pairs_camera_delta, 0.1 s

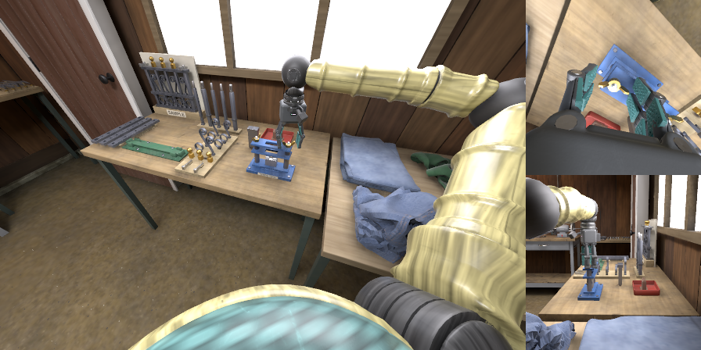R 99 -127 663, 1 74 67, -100 1 0, 61. Base. Head -21 42. Camera 512, 0 -74 -67

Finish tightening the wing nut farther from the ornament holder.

position x=-1 y=+1 z=+1 grip=-40
